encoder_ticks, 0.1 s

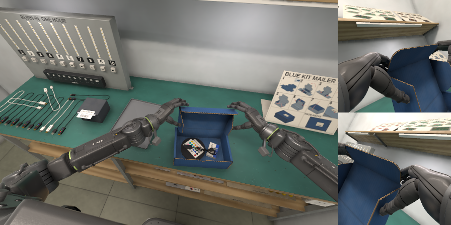R joints 26 57 -48 103 -11 11 83, 535 -148 1013, 39 66 -64, 62 32 72, 74, tips 12 -5 105, 18 82 105, 3 82 105, -11 83 103, -23 81 89. L joints 19 41 -47 111 -31 -7 96, 511 42 1013, 44 -71 -55, -67 16 -73, 73, tips 12 5 104, 18 -81 105, 3 -81 105, -10 -81 102, -23 -80 90. Torso joints 812. Base. Head 12 50. Camera 128 15 1477, 63 13 -77, 21 -98 0
2345,2693,1498,3223,1921,2168,2997,74,12,-5,105,18,82,105,3,82,105,-11,83,103,-23,81,89,2259,2518,1518,3314,1695,1964,3139,73,12,5,104,18,-81,105,3,-81,105,-10,-81,102,-23,-80,90,812,0,0,2048,2184,2617

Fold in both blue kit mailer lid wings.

2202,2623,1660,3230,1886,2216,2855,72,12,-4,104,18,81,105,3,80,105,-11,82,103,-24,82,89,2155,2441,1635,3305,1549,2057,3098,70,13,3,104,18,-80,105,4,-80,105,-10,-80,102,-23,-81,90,812,0,0,2048,2184,2617
